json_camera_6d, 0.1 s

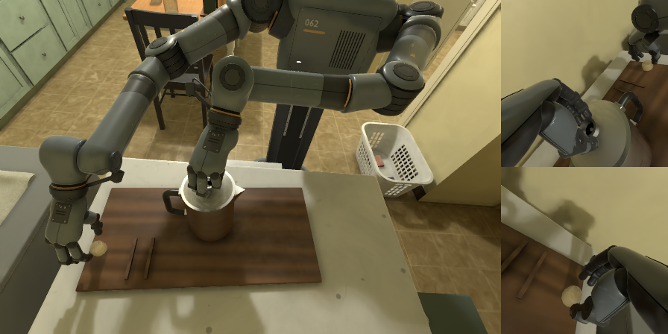R -374 177 569, -7 61 79, -15 78 -61, 42, tips 17 18 124, 26 76 125, 6 76 125, -13 40 67. L -94 34 527, -7 64 77, 32 -71 62, 26, tips 16 -20 124, 25 -64 124, 6 -62 125, -14 -43 56. Base. Camera 648, 8 -61 -79
{"right": {"position": [-0.374, 0.177, 0.569], "rotation": [0.986, 0.162, -0.032, -0.147, 0.776, -0.614], "gripper": 0.042, "thumb": [0.017, 0.018, 0.124], "index": [0.026, 0.076, 0.125], "middle": [0.006, 0.076, 0.125], "ring": [-0.013, 0.040, 0.067]}, "left": {"position": [-0.094, 0.034, 0.527], "rotation": [-0.946, -0.290, 0.149, 0.317, -0.714, 0.624], "gripper": 0.026, "thumb": [0.016, -0.020, 0.124], "index": [0.025, -0.064, 0.124], "middle": [0.006, -0.062, 0.125], "ring": [-0.014, -0.043, 0.056]}, "base": [0.000, 0.000, 0.000]}

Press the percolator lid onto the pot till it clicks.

{"right": {"position": [-0.374, 0.188, 0.583], "rotation": [0.986, 0.163, -0.030, -0.147, 0.776, -0.614], "gripper": 0.042, "thumb": [0.017, 0.018, 0.123], "index": [0.026, 0.075, 0.125], "middle": [0.006, 0.076, 0.125], "ring": [-0.013, 0.040, 0.067]}, "left": {"position": [-0.094, 0.034, 0.526], "rotation": [-0.946, -0.289, 0.149, 0.317, -0.715, 0.624], "gripper": 0.029, "thumb": [0.016, -0.019, 0.124], "index": [0.025, -0.066, 0.124], "middle": [0.006, -0.064, 0.125], "ring": [-0.013, -0.043, 0.056]}, "base": [0.000, 0.000, 0.000]}
